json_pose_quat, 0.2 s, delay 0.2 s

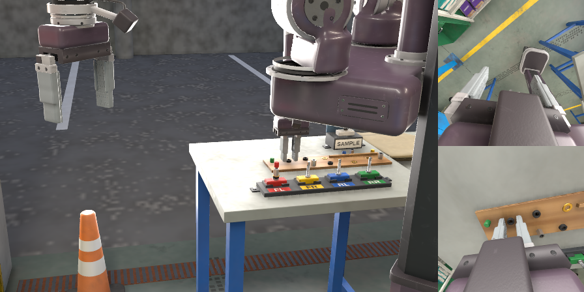R 333 -378 26, 0 0 -100, -72 -70 0, 24. L 324 432 357, 0 0 -100, 0 -100 0, 94. Base. Camera -262 970 562, 50 -80 -33, -85 -53 1
{"right": {"position": [0.333, -0.378, 0.026], "rotation": [0.002, 0.921, -0.389, 0.001], "gripper": 0.024}, "left": {"position": [0.324, 0.432, 0.357], "rotation": [0.000, -1.000, 0.000, 0.001], "gripper": 0.094}, "base": [0.000, 0.000, 0.000]}

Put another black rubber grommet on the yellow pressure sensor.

{"right": {"position": [0.333, -0.378, 0.022], "rotation": [0.002, 0.921, -0.389, 0.002]}, "left": {"position": [0.323, 0.432, 0.357], "rotation": [0.000, -1.000, 0.000, 0.000]}}
